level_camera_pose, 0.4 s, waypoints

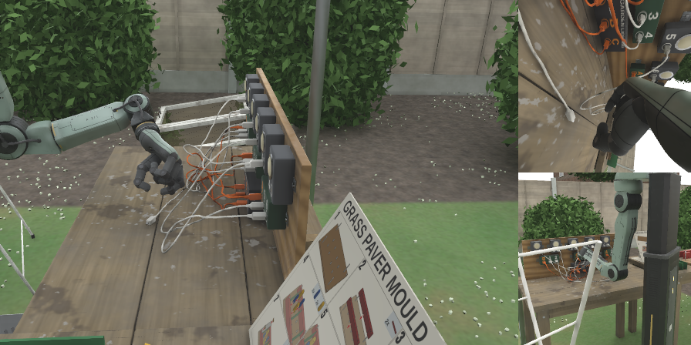R -252 524 1112, -22 63 -74, 96 3 -26, 15, tips 23 32 129, 23 80 131, 8 53 89, -13 48 80. Base. Camera 613, 1 38 92, 100 -3 0
R437631528478563426596503474015t500500500i500500500m500500500r500500500 B500500500

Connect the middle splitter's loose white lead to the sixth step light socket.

R436636529478562424597504475015
